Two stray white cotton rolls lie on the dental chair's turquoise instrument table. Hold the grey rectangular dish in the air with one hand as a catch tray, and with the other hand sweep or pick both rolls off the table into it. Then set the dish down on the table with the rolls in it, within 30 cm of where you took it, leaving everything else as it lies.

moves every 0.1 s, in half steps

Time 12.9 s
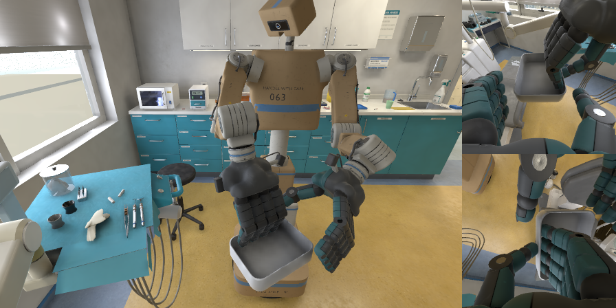C527 R515600349517596476544471415000t500486680i543509683m514509683r486509683l457509683e498562444 L540597345425553461454501589144t500586681i543417684m514417684r486417684l457417684e615579450

L470520487
L478514491t500496500i500504500m500504500r500504500l500504500
L485508495t500498501i500500499m500500499r500500499l500500499
L494502500t500491502i500503501m500503501r500503501l500503501
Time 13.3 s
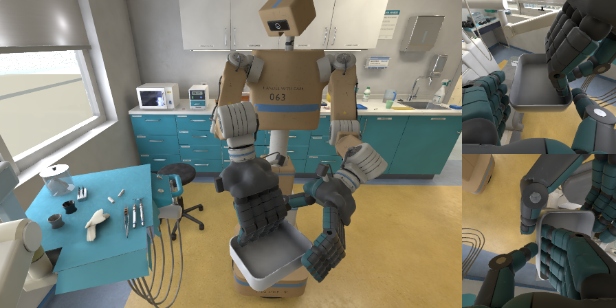C527 R515600349517596476544471415000t500486680i543509683m514509683r486509683l457509683e498562444 L535601342425553460454501589136t500582681i543420684m514420684r486420684l457420684e612575448

Lt500499500i500499500m500499500r500499500l500499500
Lt500493501i500503501m500503501r500503501l500503501
Lt500489502i500504501m500504501r500504501l500504501
Lt500480502i500508501m500508501r500508501l500508501
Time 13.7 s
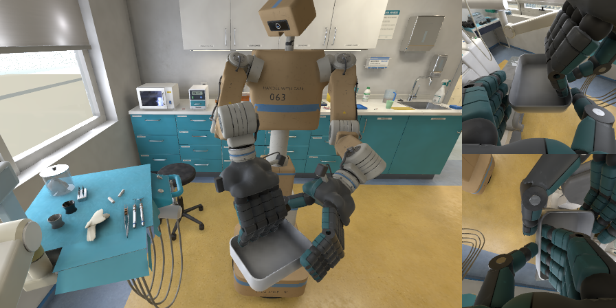C527 R515600349517596476543471415000t500486680i543509683m514509683r486509683l457509683e498562444 L534601342425553460454502589127t500575682i543423685m514423685r486423685l457423685e611575448

Lt500474502i500510501m500510501r500510501l500510501
Lt500477501
Lt500476499i500510500m500510500r500510500l500510500
Lt500476499i500510500m500510500r500510500l500510500
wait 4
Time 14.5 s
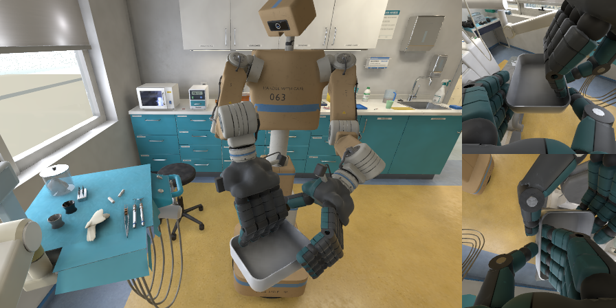C527 R515600349517596476543471414000t500486680i543509683m514509683r486509683l457509683e498562444 L534601343426553460454502589114t500569681i543429684m514429684r486429684l457430684e611576448

R502496506500500500500
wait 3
Rt500514494i500493497m500493497r500493497l500493497
Rt500502499i500499499m500499499r500499499l500499499
Rt500499500i500501500m500501500r500501500l500501500
Rt500498500i500501500m500501500r500501500l500501500
Rt500498500i500502500m500502500r500502500l500502500
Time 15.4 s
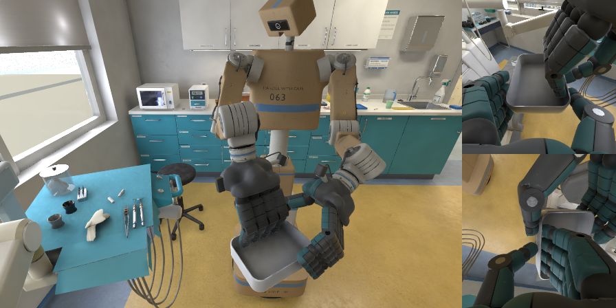C527 R516599349517596476543471414002t500484680i543511684m514511684r486511684l457511684e498562444 L534601342426553460454502589114t500569681i543429684m514429684r486429684l457429684e611575448

Rt500497500i500502500m500502500r500502500l500502500
Rt500492500i500509500m500509500r500509500l500509500
Rt500487501i500510499m500510499r500510499l500513500
Rt500490500i500514499m500513499r500512499
Rt500493500i500508500m500508500r500507500
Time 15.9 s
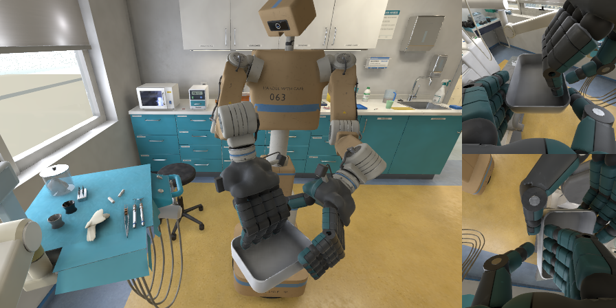C527 R515600349517596476543471414020t500475680i543522683m514522683r486522683l457522683e498562444 L535601342426554460453502589114t500569681i543429684m514429684r486429684l457429684e611575448

Ri500504500m500504500
Rt500498500 Lt500478500
R502490506
R499478504501498502500
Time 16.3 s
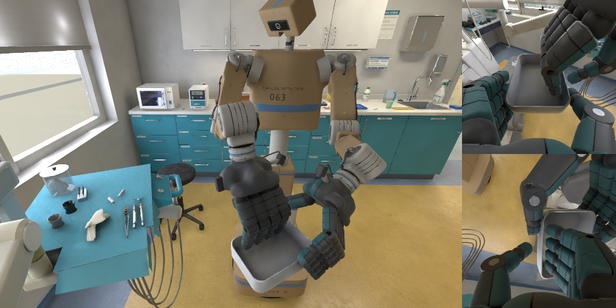C527 R515599349517596476543471414027t500472680i543525683m514525683r486525683l457525683e498562444 L535601342426554460453502589114t500569681i543429684m514429684r486429684l457429684e611575448

R493464505
R480454505501494502500
R460452506501490504500
R435458508501486504500 Lt500479501i500508501m500508501r500508501l500508501
